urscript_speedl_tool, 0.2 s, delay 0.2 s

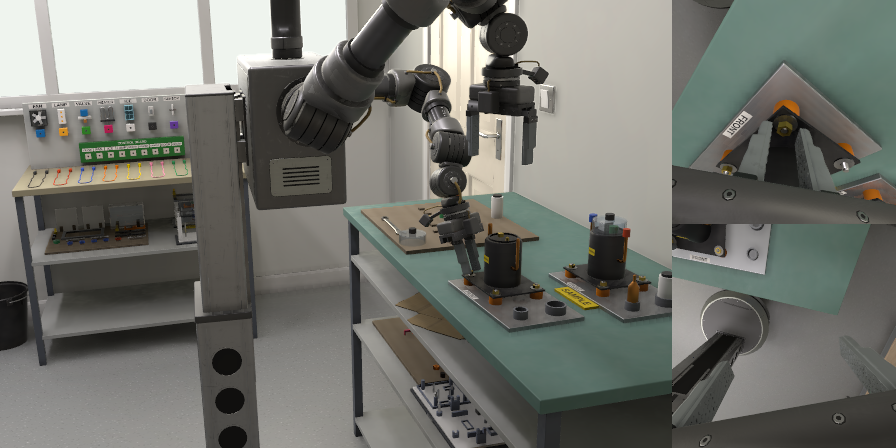R 285 274 1376, 0 100 0, 64 0 -77, 110. L 299 614 1729, 24 94 -24, 71 0 70, 26. Base. Camera 666, -1 28 96, 100 3 0

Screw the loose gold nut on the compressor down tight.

speedl(in_tool([0.000, 0.000, 0.000, 0.00, 0.00, 0.00]), a=5) # right
rq_move(0) # right
speedl(in_tool([0.001, 0.007, -0.002, -0.59, -0.02, -1.67]), a=5) # left
rq_move(195) # left
set_base([0.000, 0.000, 0.00])
